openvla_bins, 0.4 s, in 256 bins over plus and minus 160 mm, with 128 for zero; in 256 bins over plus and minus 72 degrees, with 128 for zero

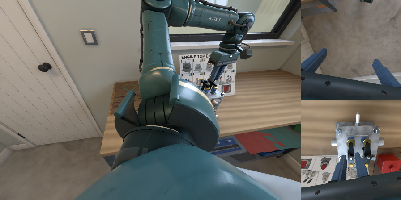R 311 -107 485, 0 76 65, -93 24 -28, 20. L -459 200 120, 0 77 64, -22 63 -75, 110. Base. Head -77 40. Camera 455, 0 -77 -64

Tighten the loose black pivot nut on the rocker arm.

128 128 128 128 128 128 20 128 128 128 128 128 128 255 128 128 128 128 128
